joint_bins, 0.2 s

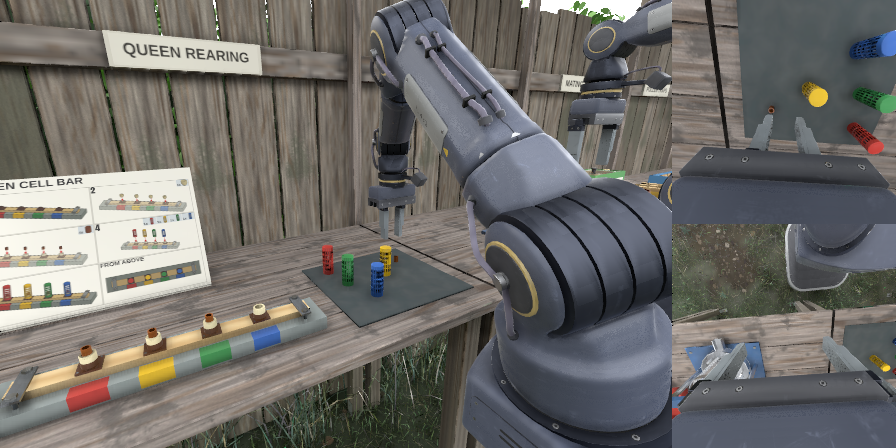R joints 18 -16 17 116 -16 80 1, 279 -282 265, 0 0 -100, 0 100 0, 110. L joints -21 53 1 74 -22 63 34, 540 27 89, -1 0 -100, 0 100 0, 32. Torso joints 523. Base. Camera -71 500 339, 85 -44 -28, -47 -88 -3

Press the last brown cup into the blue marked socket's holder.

128 128 128 128 128 128 128 255 125 142 127 120 128 123 132 74 128 128 128 128
